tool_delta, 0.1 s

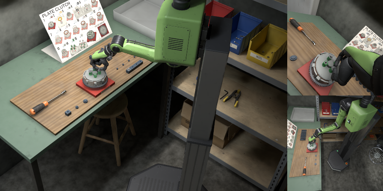R -183 1351 1615, 0 100 0, -90 0 43, 0, tips 17 35 107, 20 56 109, 6 43 71, -10 41 62. Base. Camera 2317, 3 69 73, 100 -4 0

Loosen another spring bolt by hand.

R500500501500500500500t497508497i502493497m500500500r500500499 B500500500
